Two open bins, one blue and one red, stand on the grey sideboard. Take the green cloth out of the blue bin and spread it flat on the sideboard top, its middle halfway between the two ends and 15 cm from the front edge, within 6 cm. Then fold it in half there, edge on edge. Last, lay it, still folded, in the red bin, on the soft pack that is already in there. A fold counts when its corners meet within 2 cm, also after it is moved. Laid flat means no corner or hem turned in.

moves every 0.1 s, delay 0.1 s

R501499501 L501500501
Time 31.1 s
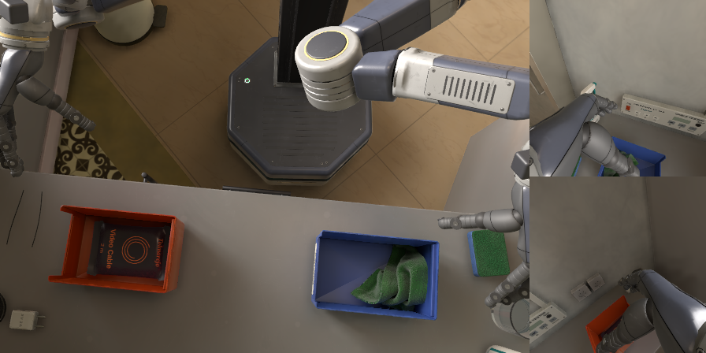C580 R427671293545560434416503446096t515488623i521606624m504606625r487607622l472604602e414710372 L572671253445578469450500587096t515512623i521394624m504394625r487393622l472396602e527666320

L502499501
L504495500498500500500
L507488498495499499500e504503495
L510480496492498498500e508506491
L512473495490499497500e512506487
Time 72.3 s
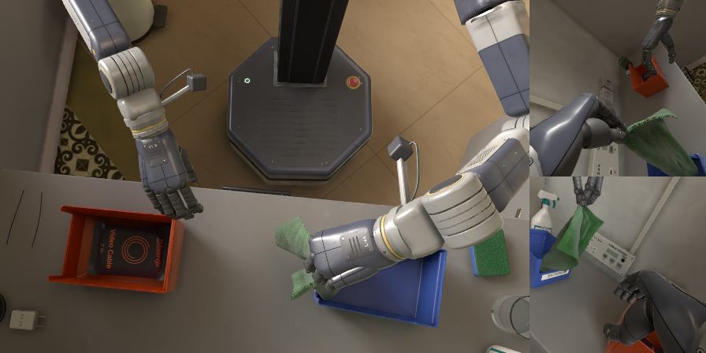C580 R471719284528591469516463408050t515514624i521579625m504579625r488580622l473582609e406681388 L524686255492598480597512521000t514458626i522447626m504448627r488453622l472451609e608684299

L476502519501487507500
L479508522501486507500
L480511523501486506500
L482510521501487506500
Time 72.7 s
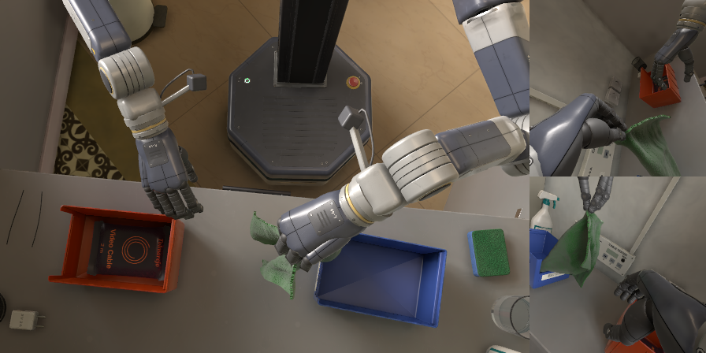C580 R471719284528591469516463408050t515514624i521579625m504579625r488580622l473582609e406681388 L513688263487597479589521540000t513458626i522447626m504447628r488453622l472451609e606686299

L485509518501490505500
L490506513501493503500
L494504508500495502500
L498502505
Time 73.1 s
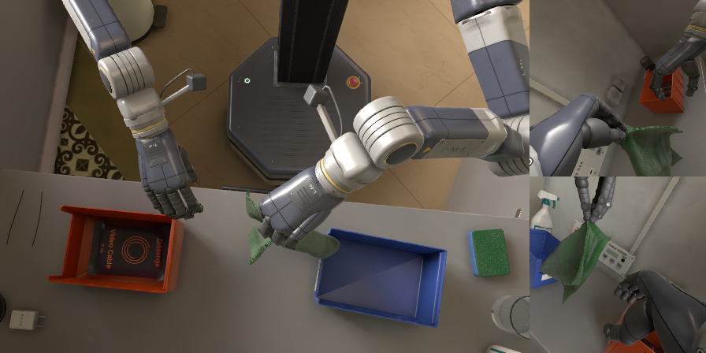C580 R471719284528591469516463408050t515514624i521579625m504579625r488580622l473582609e406681388 L506691269484596478582525552000t513458626i522448626m504447628r488453622l472451609e603689299

hold
hold
hold
hold
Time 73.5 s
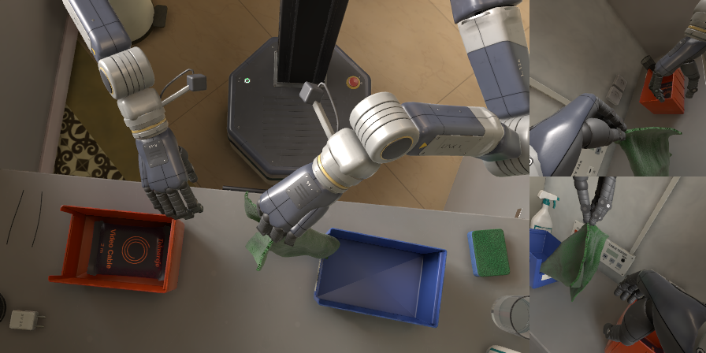C580 R471719284528591469516463408050t515514624i521579625m504579625r488580622l473582609e406681387 L506692270484596478581526553000t513458626i522448626m504447628r488453622l472451609e603689299

hold
hold
L501499501
hold
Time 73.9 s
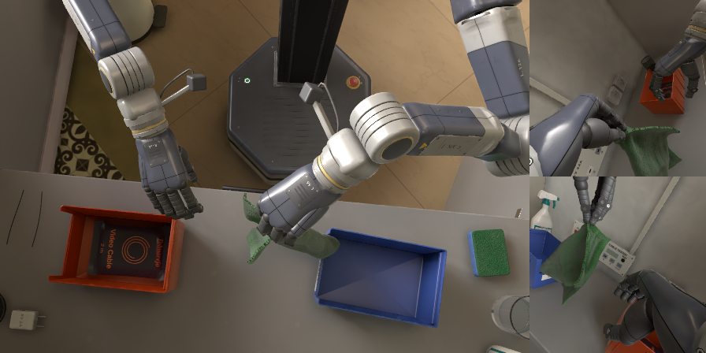C580 R471719284528591469516463408050t515514624i521579625m504579625r488580622l473582609e406681388 L506691270484596478581526553000t513458626i522448626m504447628r488453622l472451609e603689299

hold
hold
hold
hold
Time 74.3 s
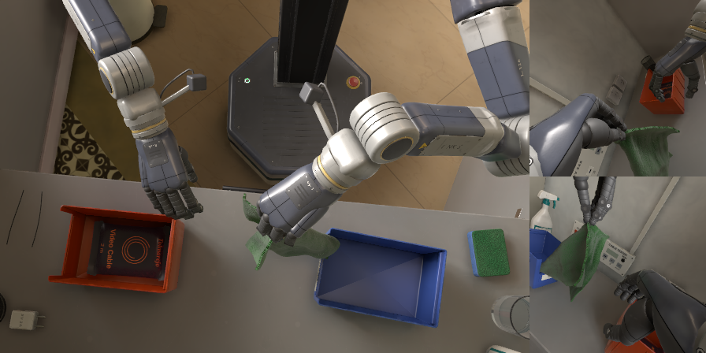C580 R471719284528591469516463408050t515514624i521579625m504579625r488580622l473582609e406681388 L506691270484596478581526553000t513458626i522448626m504447628r488453622l472451609e603689299

hold
hold
hold
hold
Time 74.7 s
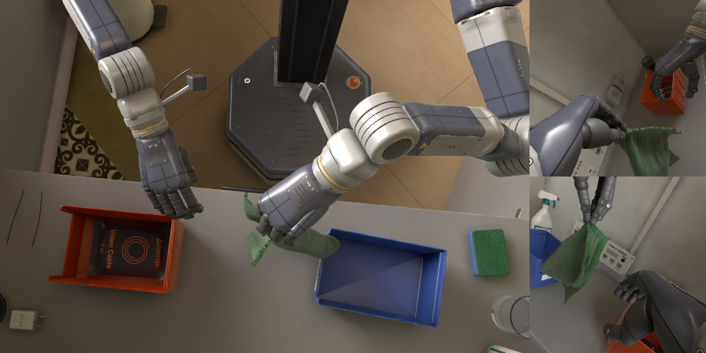C580 R471719284528591469516463408050t515514624i521579625m504579625r488580622l473582609e406681388 L506691270484596478581526553000t513458626i522448626m504447628r488453622l472451609e603689299

hold
hold
hold
hold
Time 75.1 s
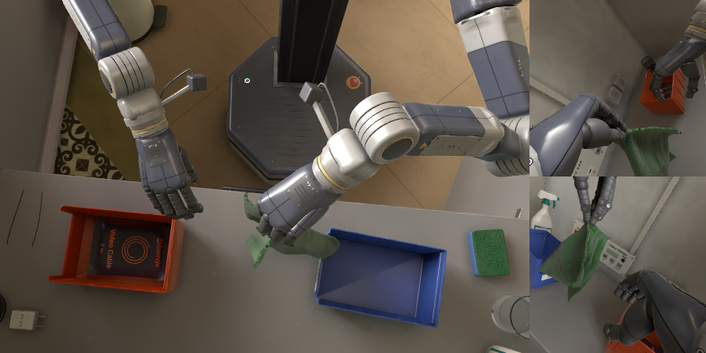C580 R471719284528591469516463408050t515514624i521579625m504579625r488580622l473582609e406681388 L506691270484596478581526553000t513458626i522448626m504447628r488453622l472451609e603689299

hold
hold
hold
hold
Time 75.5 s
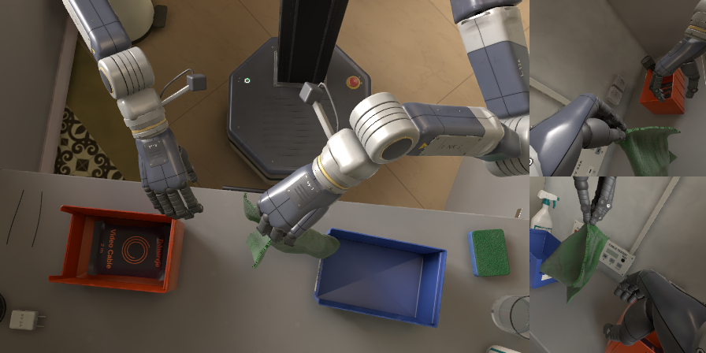C580 R471719284528591469516463408050t515514624i521579625m504579625r488580622l473582609e406681388 L506691270484596478581526553000t513458626i522448626m504447628r488453622l472451609e603689299

hold
R502499501500502499500t500503500i500497500m500497500r500497500l500497500
R504499502500505499500t500505500i500498500m500499500
R506500503500510498500t500502500i500498500m500498500l500499500
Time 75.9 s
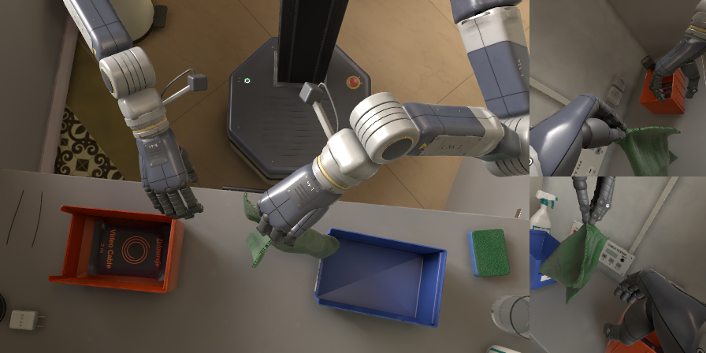C580 R471719284528590468513463408047t515516624i521578625m504578625r488578622l473580609e406682388 L506691270484596478581526553000t513458626i522448626m504447628r488453622l472451609e603689299

R508499502500515498500t500504499i500498500l500499500
R509498502500517497500t500499500i500499500
R510498502500518497500t500499500
R510499502500518497500
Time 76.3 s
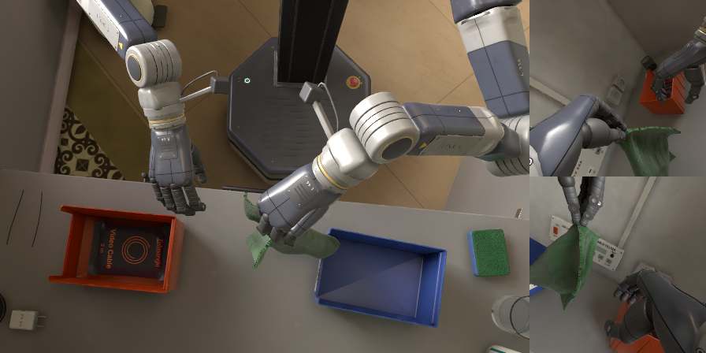C580 R474719284524589462491463407043t515518624i521576625m504577625r488577622l473579609e410700385 L506691270484596478581526553000t513458626i522448626m504447628r488453622l472451609e603689299

R510499502500518497500e514532465
R510499503500518497500e515527459
R510498503500519497500e517524453
R509499502500519497500
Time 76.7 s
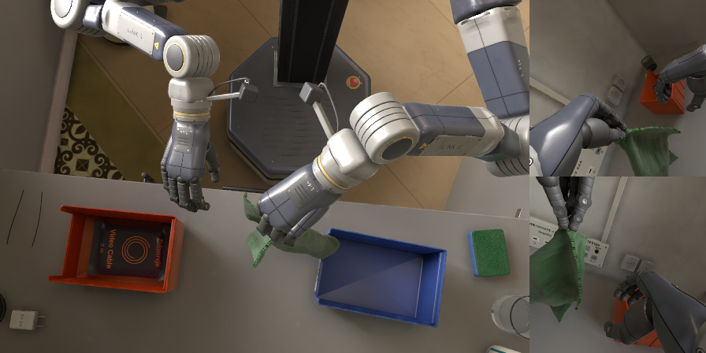C580 R478718285518588456464465414044t515517624i521576625m504577625r488577622l473579609e417715371 L506691270484596478581526553000t513458626i522448626m504447628r488453622l472451609e603689299

R510499502501518497500
R510499502501518497500
R510499502500518497500
R511499501500514498500e543523471
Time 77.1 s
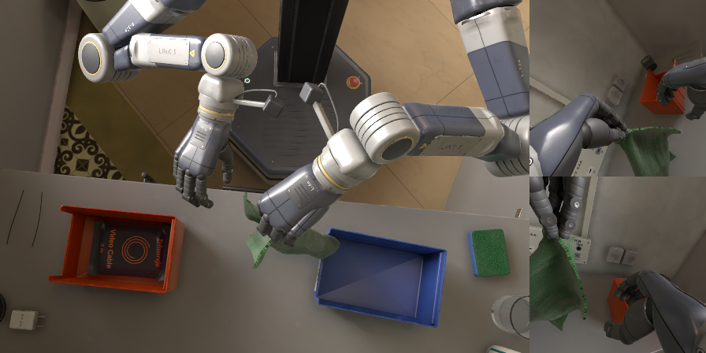C580 R481718285510588453440468427044t515517624i521576625m504577625r488577622l473579609e428723350 L506691270484596478581526553000t513458626i522448626m504447628r488453622l472451609e603689299

R513497500499511498500e564541494
R515500501500509499500e571542510
R518502501501506500500e559527509
R520501498499503501500e542514504
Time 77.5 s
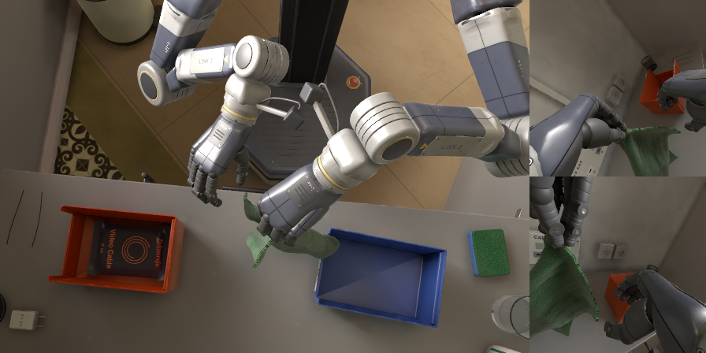C580 R487717285505588452428470437044t515517624i521576625m504577625r488577622l473579609e452738345 L506691270484596478581526553000t513458626i522448626m504447628r488453622l472451609e603689299

R518500494496503501500e527507501
R512499491493505501500e517505504
R505498489490506500500e512505510
R500498488490506500500e509506513
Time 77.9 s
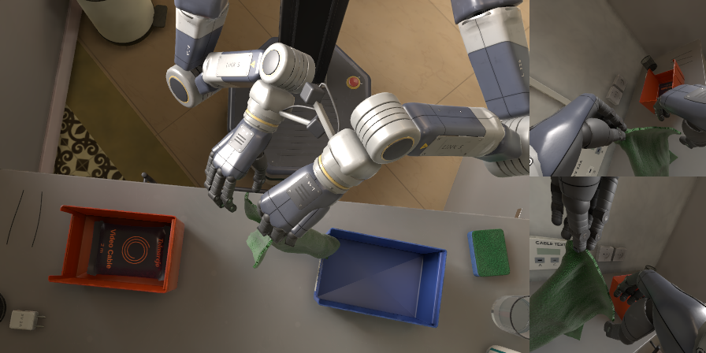C580 R493717282501584446424465445044t515517624i521576625m504577625r488577622l473579609e466742347 L506691270484596478581526553000t513458626i522448626m504447628r488453622l472451609e603689299

R498498487493504501500e506503509
R497499489496502501500e502501502
R497500492498501500500e499500499
R498500496
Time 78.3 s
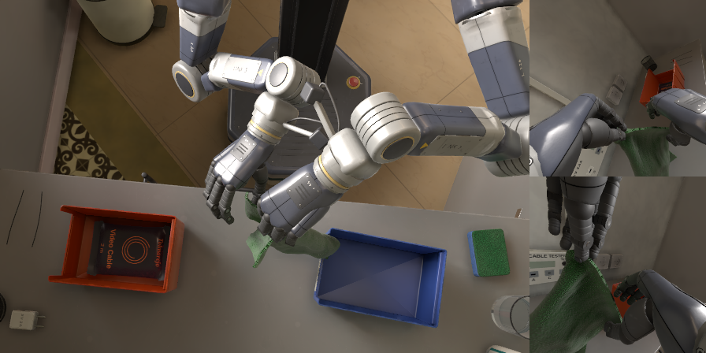C580 R492717276497579439422460452044t515517624i521576625m504577625r488577622l473579609e469743350 L506692270484596478581526553000t513458626i522448626m504447628r488453622l472451609e603689299

hold
hold
hold
hold
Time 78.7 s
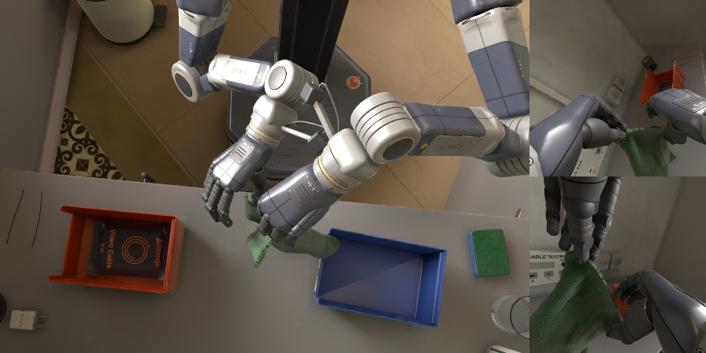C580 R492717275497579438422460452044t515517624i521576625m504577625r488577622l473579609e468743350 L506691270484596478581526553000t513458626i522448626m504447628r488453622l472451609e603689299

hold
R500499501
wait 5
Rt500505500i500496500m500495500r500495500l500496500
R501500501
Ri500496500m500495500r500495500
Rt500504500i500496500m500495500r500495500l500496500
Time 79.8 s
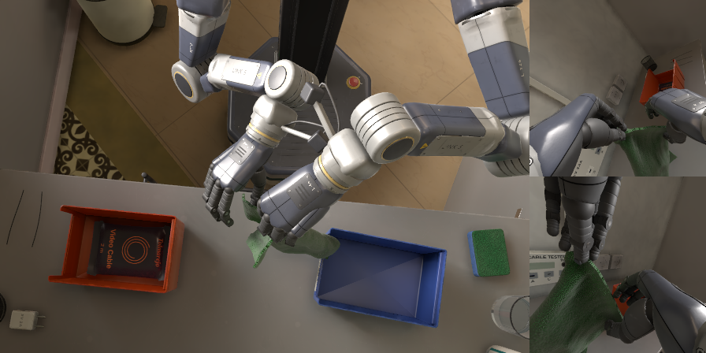C580 R492717275497579438422460452037t515521624i521573625m504573625r488573622l473575609e468743350 L506691270484596478581526553000t513458626i522448626m504447628r488453622l472451609e603689299

Ri500496500m500495500r500495500l500496500
Rt500504500i500496500m500495500r500495500l500496500
Rt500504500i500496500m500495500r500495500l500495500
Rt500504500i500496500m500495500r500495500l500495500
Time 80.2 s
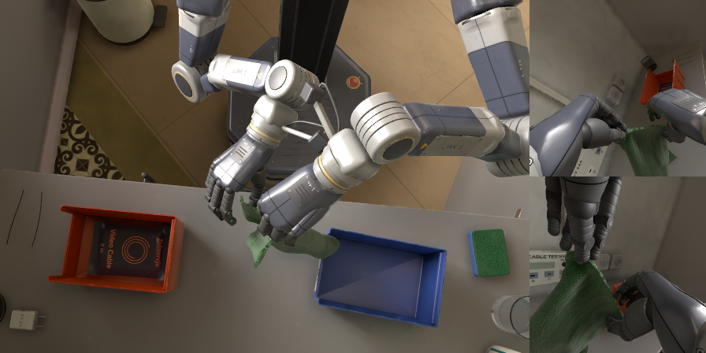C580 R492717275497579438422460452028t515525624i521568625m504567625r488567622l473571609e468743350 L506691270484596478581526553000t513458626i522448626m504447628r488453622l472451609e603689299

Rt500504500i500496500m500495500r500495500l500495500
Rt500504500i500496500m500495500r500495500l500495500
Rt500504500i500496500m500495500r500495500l500494500
Rt500504500i500496500m500495500r500495500l500494500
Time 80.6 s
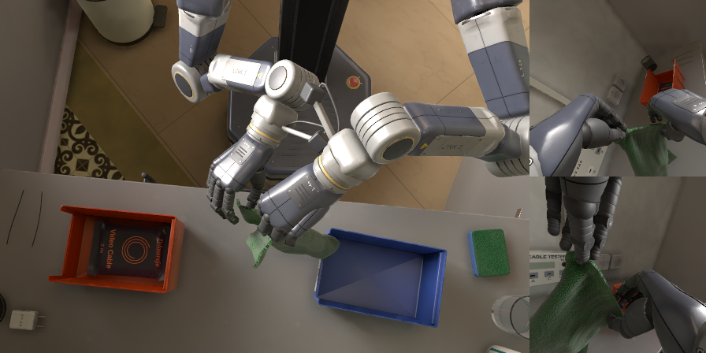C580 R492717275497579438422460452017t515530624i521563625m504560625r488561622l472565610e468743350 L506691270484596478581526553000t513458626i522448626m504447628r488453622l472451609e603689299

Rt500504500i500496500m500495500r500494500l500494500
Rt500505500i500496500m500495500r500494500l500494500
Rt500505500i500496500m500495500r500494500l500494500
Rt500505500i500496500m500495500r500494500l500494500
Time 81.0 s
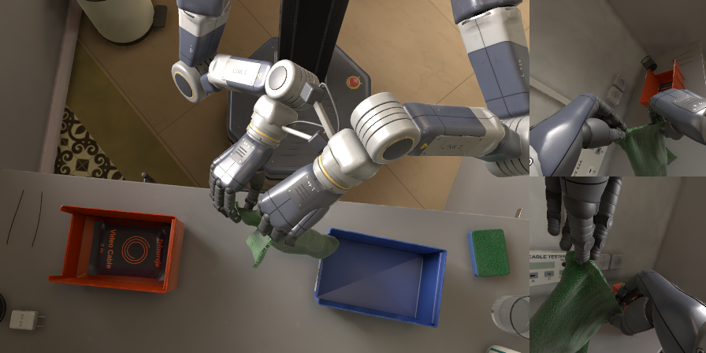C580 R492717275497579438422460452007t515535624i521558625m504554625r488553622l472557610e468743350 L506691270484596478581526553000t513458626i522448626m504447628r488453622l472451609e603689299

Rt500505500i500496500m500495500l500494500
Rt500506499i500495500m500495499
Rt500508499i500495500m500495499
Rt500504499i500494499
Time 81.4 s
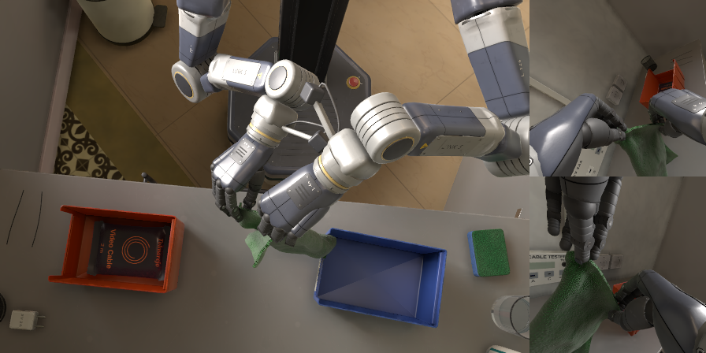C580 R492717275497579438422460452001t515537625i521554626m504551627r488548622l472550610e468743350 L506691270484596478581526553000t513458626i522448626m504447628r488453622l472451609e603689299

Ri500493498m500497498
Rt500511497i500495498m500495497
Rt501516495i499494498m501494497
Rt501520494i499492497m501493497
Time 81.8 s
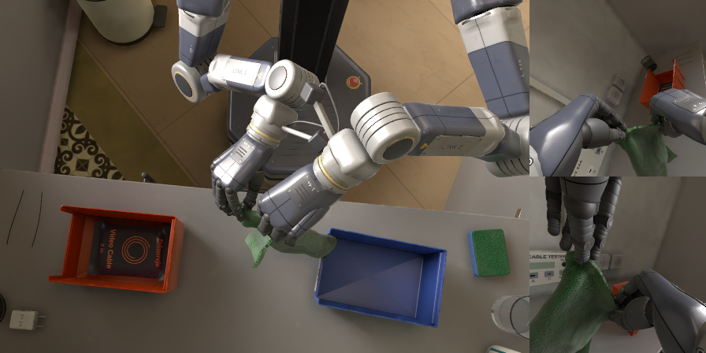C580 R492717275497579438422460452000t515536626i522552626m503550627r488547622l472549610e468743350 L506691270484596478581526553000t513458626i522448626m504447628r488453622l472451609e603689299

hold
R501500502
R502501502
R502501502
R502501502
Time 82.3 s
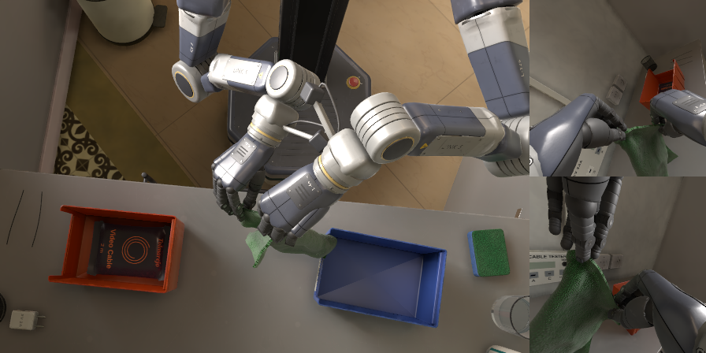C580 R492717275497579438422460452000t516538626i522553626m503550627r488547622l472549610e469743350 L506691270484596478581526553000t513458626i522448626m504447628r488453622l472451609e603689299

hold
R501500502
R502501503
hold
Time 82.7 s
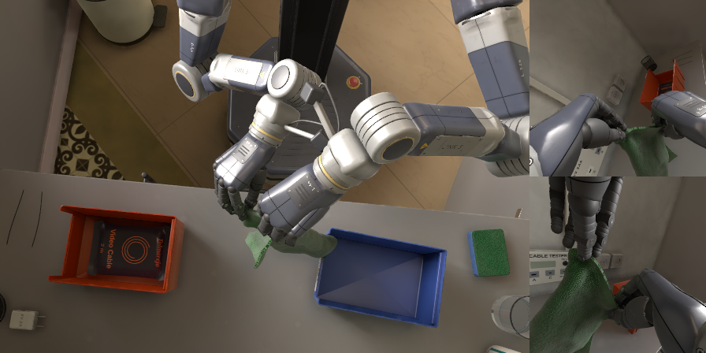C580 R493718276497579438422460452000t516538626i522553626m503550627r488547622l472549610e469744350 L506691270484596478581526553000t513458626i522448626m504447628r488453622l472451609e603689299

R501500502
R501500502
R502501502
R502501502
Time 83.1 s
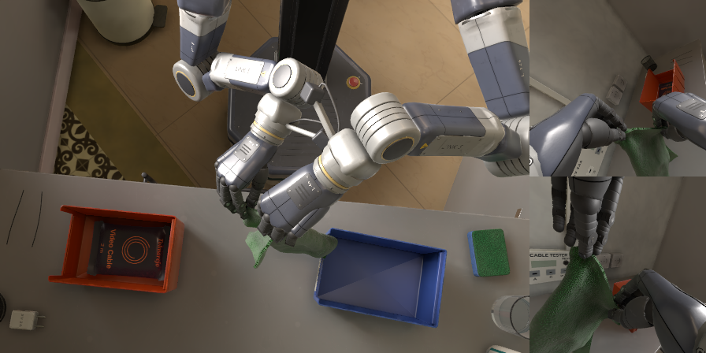C580 R494718276497579438422460452000t516538626i522553626m503550627r488547622l472549610e469744351 L506691270484596478581526553000t513458626i522448626m504447628r488453622l472451609e603689299

hold
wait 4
Lt503483494i498508497m500507496r500499500l500499500
Lt502497498i499497500m500497498r499489501l498492501
Lt502514500i499486501m500487499r499479501l498481501
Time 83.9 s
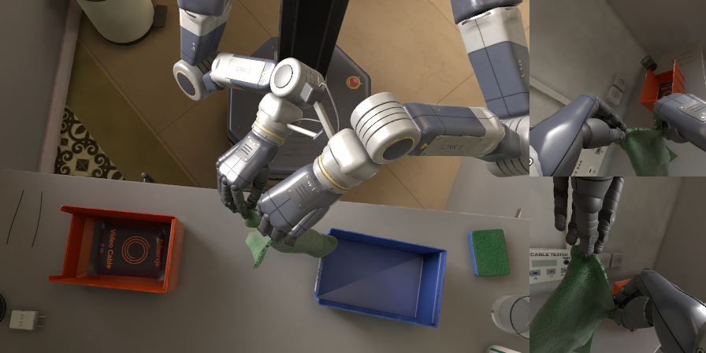C580 R494718276497579438422460452000t516538626i522553626m503550627r488547622l472549610e469744351 L506691270484596478581526553000t513458626i522447626m503447627r487452622l472450609e603689299

Lt502526500i500479500m501475501r499478500l500475500
Lt501524499i500482499m501481499r501481499
Li500489499
Lt500504499l502495499
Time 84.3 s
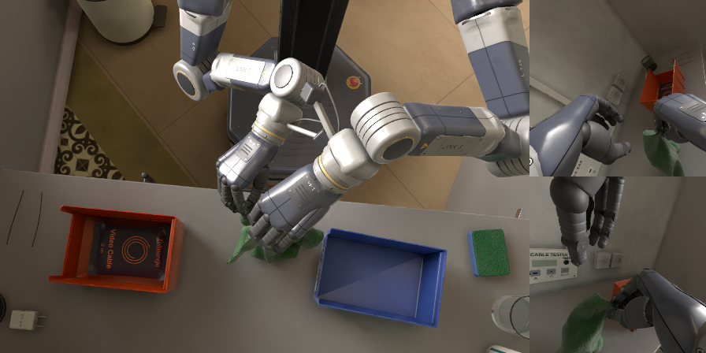C580 R494718276497579438422460452000t516538626i522553626m503550627r488547622l472549610e469744351 L506691270484596478581526553040t515481625i521427626m504424626r487426622l471425610e603689299

hold
hold
Ll500499500
hold
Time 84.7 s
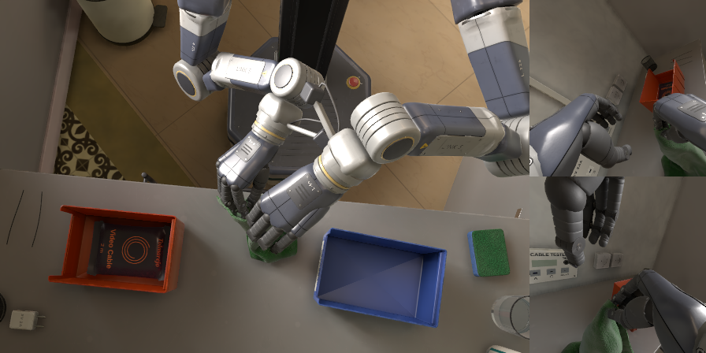C580 R494718276497579438422460452000t516538626i522553626m503550627r488547622l472549610e469744351 L506691270484596478581526553044t515483624i521424626m504423625r488423622l473421609e603689299

hold
hold
hold
R499499501500498500500 L502499501
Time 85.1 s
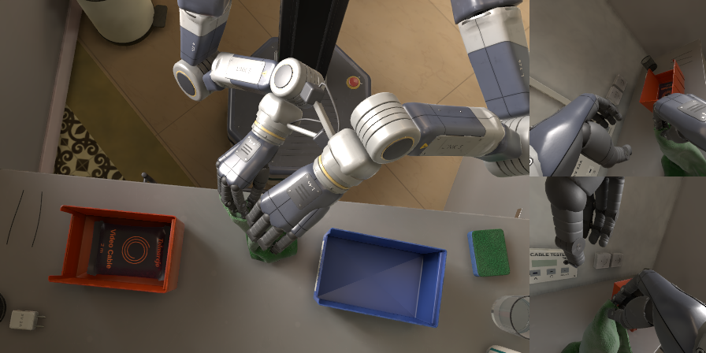C580 R494718276497579438422460452000t516538626i522553626m503550627r488547622l472549610e469744351 L506691270484596478581526553044t515483624i521424626m504423625r488423622l473421609e603689299

R498497500501496501500 L505499501501499501500
R496494499503493501500 L512499501502498502500
R493491497504489501500 L523499500503497503500
R492489496504486502500 L533500499504495504500e528513513
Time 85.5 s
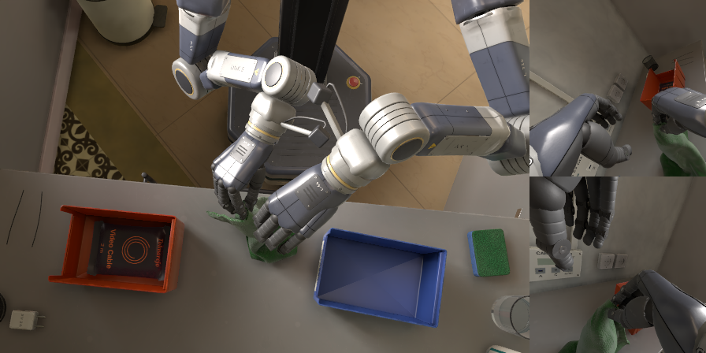C580 R493717276501581441426461445000t516538626i522553626m503550627r488547622l472549610e469744352 L510691270482596480579526555044t515483624i521424626m504423625r488423622l473421609e605690299

R491488496504484503500 L540505499506493506500e533518519
R490487495505483503500 L544512500506492508500
R490487495505483503500 L543520500506491510500
R491486495505483503500 L540527499506489510500
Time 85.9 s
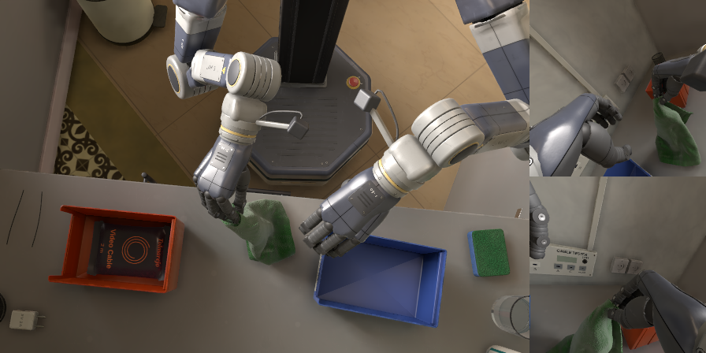C580 R489712274511585449444463426000t516538626i522553626m503549627r488547622l472549610e465743351 L527695270474595485570530565044t515483624i521424626m504423625r488423622l473421609e618699308

R491486495505483503500 L536531499506489510500
R491486495504483503500 L531530500506490509500
R493486495504483503500m501494497 L524525501505492507500e506528536
R494485495503483504500e477483482 L516517500503495505500
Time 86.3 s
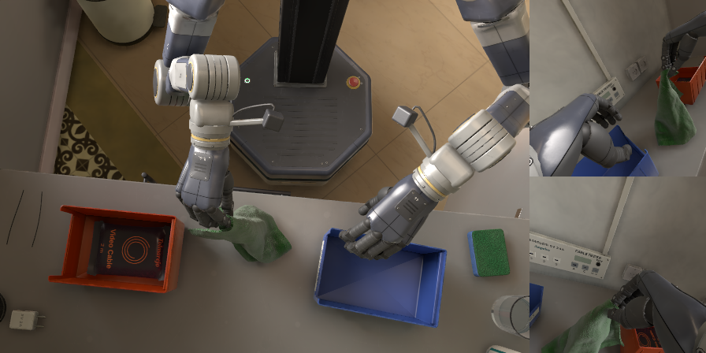C580 R485706271519589459467466412000t517538626i522553626m503549627r488547622l472549610e457739343 L542708269461591488553533578044t515483624i521424626m504423625r488423622l473421609e625718327

R495484495503482504500 L509510500501497502500
R496484495502482505500
R497483495502483505500 L501501501
R498482495502483505500
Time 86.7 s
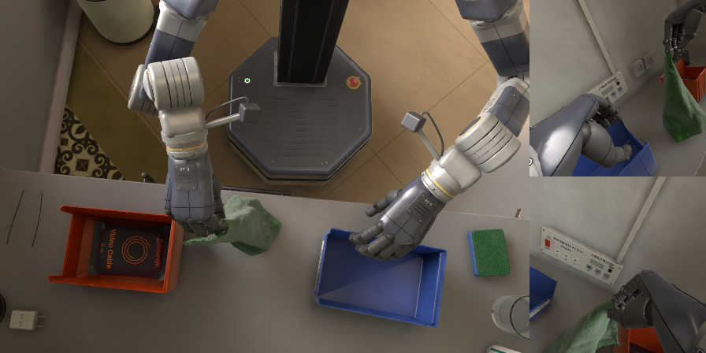C580 R483700269522592468493468405000t517538626i522553626m504549626r488547622l472549610e448731335 L545711269459590488549533580044t515483624i521424626m504423625r488423622l473421609e626724335

R498482494502483505500
R497483494502483505500
R497483495501483505500
R497483495501483505500
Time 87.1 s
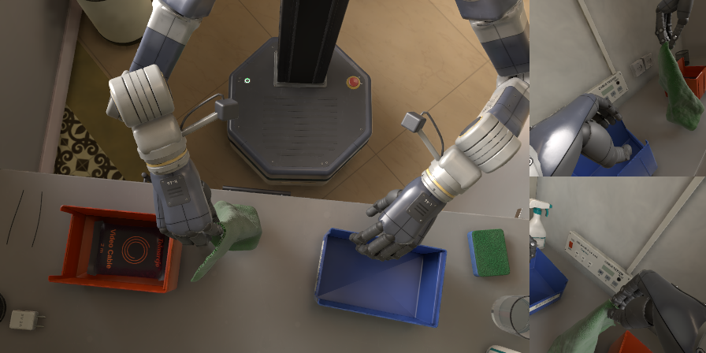C580 R482692266521595477520472406000t517538626i522553626m504549626r488547622l472549610e442722328 L545712269459590488549533580044t515483624i521424626m504423625r488423622l473421609e626724335

R497483495502483505500
R498483495502484505500e489476488
R499485496501486504500e486476493 L500499501
R498488497501489503500e487479496
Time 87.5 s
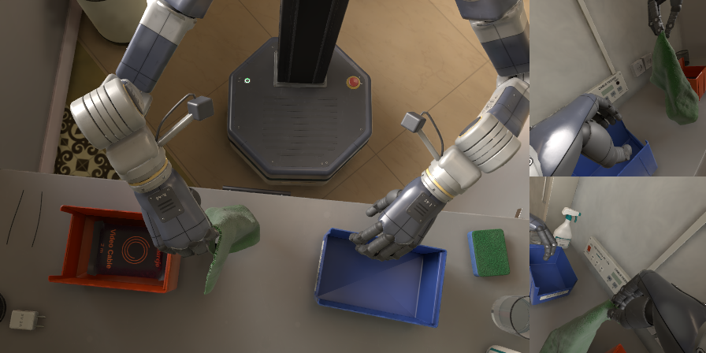C580 R481685264519597484545477414000t517538626i522553626m504548626r488547622l472549610e438711322 L545712269459590488549533580044t515483624i521424626m504423625r488423622l473421609e626723335

R498492498500492502500e492486497
R500495500500495501500
hold
R500499501
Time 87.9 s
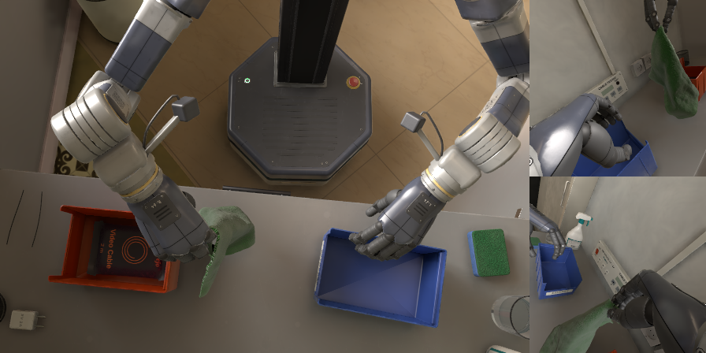C580 R480682263518598487555479419000t517538626i522553626m504548626r488547622l472549610e434705320 L545711269459590488549533580044t515483624i521424626m504423625r488423622l473421609e626723335

hold
hold
hold
hold
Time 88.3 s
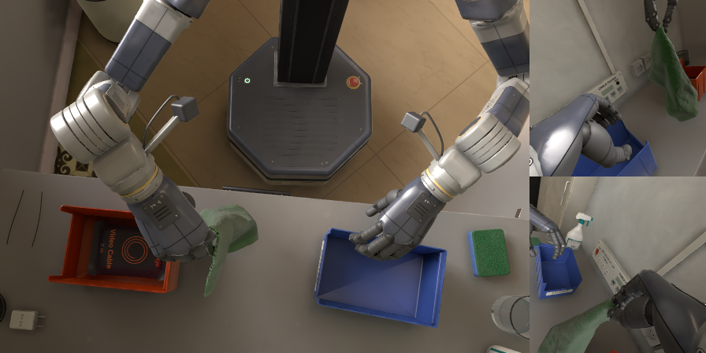C580 R480682263518597487555479419000t517538626i522553626m504548626r488547622l472549610e434705320 L545711269459590488549533580044t515483624i521424626m504423625r488423622l473421609e626723335

hold
hold
hold
hold
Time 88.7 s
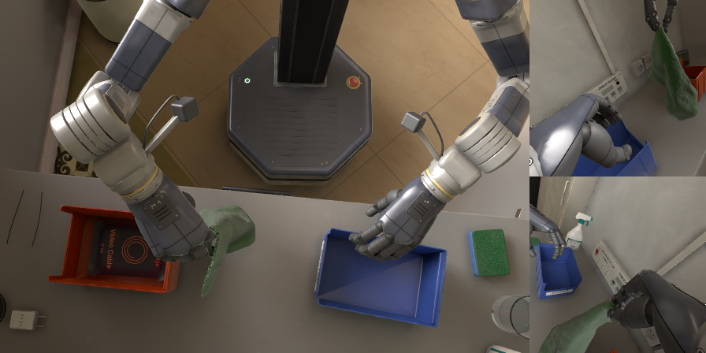C580 R480682263518597487555479419000t517538626i522553626m504548626r488547622l472549610e434705320 L545711269459590488549533580044t515483624i521424626m504423625r488423622l473421609e626723335

hold
hold
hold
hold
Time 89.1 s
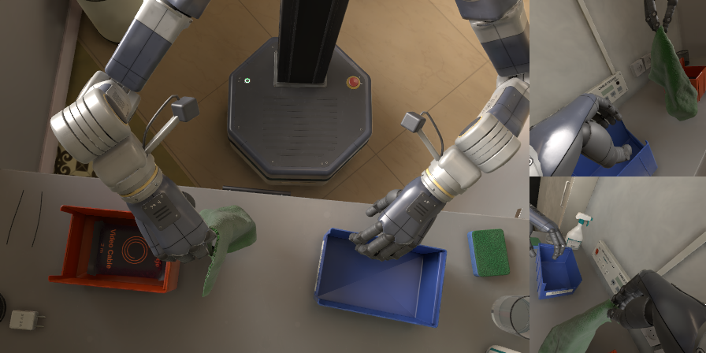C580 R480682263518597487555479419000t517538626i522553626m504548626r488547622l472549610e434705320 L545711269459590488549533580044t515483624i521424626m504423625r488423622l473421609e626723335

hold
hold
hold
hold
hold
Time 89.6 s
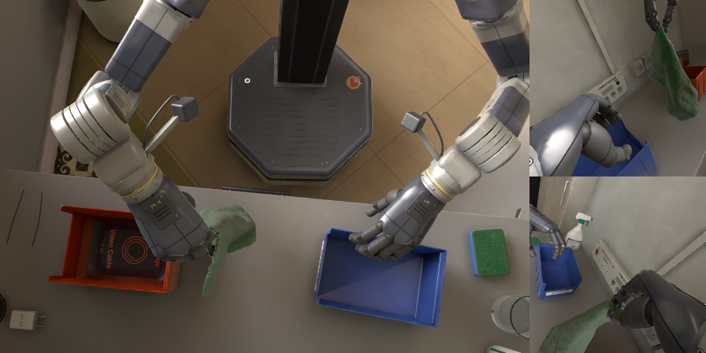C580 R480682263518597487555479419000t517538626i522553626m504548626r488547622l472549610e434705320 L545711269459590488549533580044t515483624i521424626m504423625r488423622l473421609e626723335

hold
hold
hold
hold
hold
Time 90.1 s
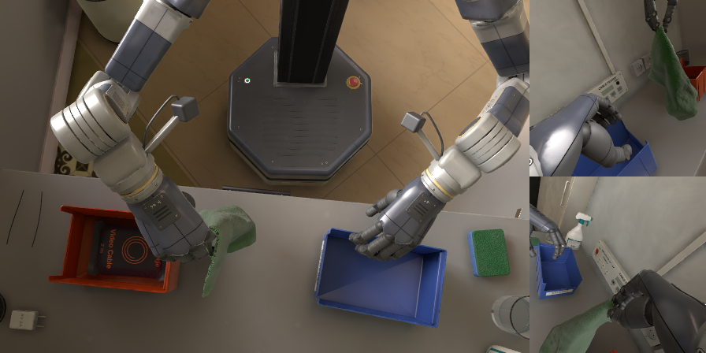C580 R480682263518597487555479419000t517538626i522553626m504548626r488547622l472549610e434705320 L545711269459590488549533580044t515483624i521424626m504423625r488423622l473421609e626723335

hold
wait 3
R501499502500498500500 L499500499500501501500
R501498503500496500500 L496500497501501501500
R501498505500493500500e495496502 L493499494501502501500
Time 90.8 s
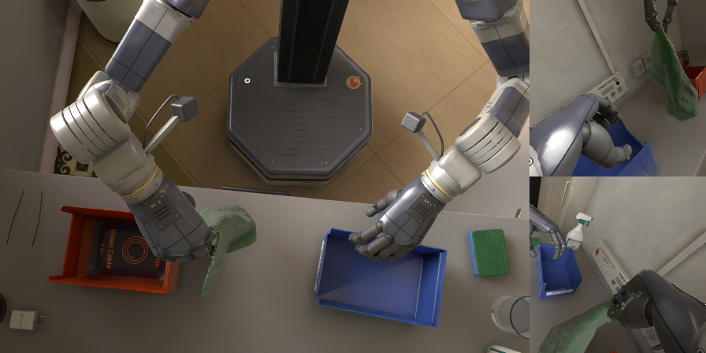C580 R480682263518597487555479419000t517538626i522553626m504548626r488547622l472549610e434705320 L545711269459590488550533580044t515483624i521424626m504423625r488423622l473421609e626723334

R502497507499490500500e490494505 L491499490501503502500
R502496509499488499500e492495504 L488499487501503503500
R502496510499486499500e494495503 L486499485501504503500
R502496510499485499500e492493504 L485500485502504503500
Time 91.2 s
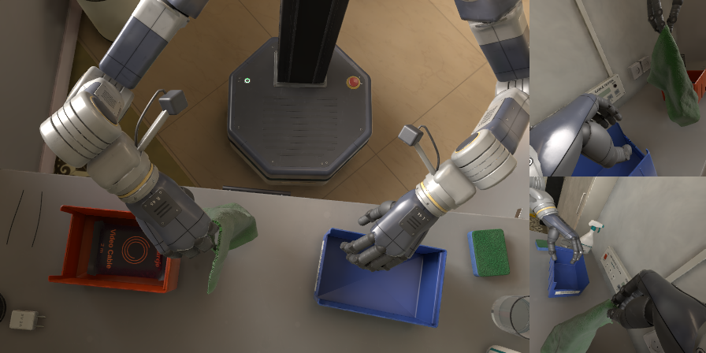C580 R481681265520597489566478428000t517538626i522553626m504548626r488547622l472549610e431703321 L541711264456589492552533579044t515483624i521424626m504423625r488423622l473421609e624722330

R503496510500485499500e494493502 L485500485502504503500
R503497511500485499500e495493501 L486499485501504503500
R503496511499485499500e494492502 L486499485501504503500
R502496510499485499500e492489503 L485499485502504503500
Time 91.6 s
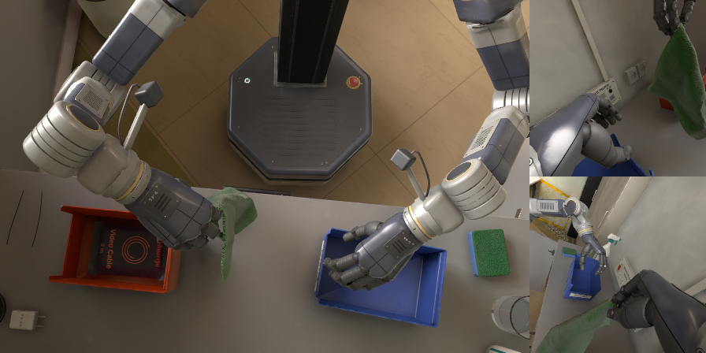C580 R482680270523597493580477445000t518538626i522553626m504548626r488547622l472549610e428700323 L534711257452587498556533576044t515483624i521424626m504423625r488423622l473421609e621719323

R502496510500485499500e493489502 L485499485502504503500
R503496510500485499500e496490499 L486500485501504503500
R503496510499485499500e498492498 L486500486501504503500
R503497509499487499500e496490500 L487499487501504502500
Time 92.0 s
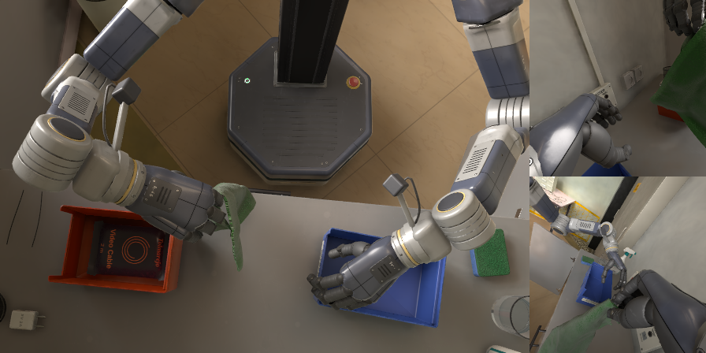C580 R483679274526597498590475465000t518538626i522553626m504548626r488547622l472549610e425696324 L527711250448585503559533574044t515483624i521424626m504423625r488423622l473421609e616715317

R503497508500489500500e494487501 L489499489501503502500
R502497507500492500500e495490501 L493500493501502502500
R501498505500495500500e497494501 L496500496
Re499497500
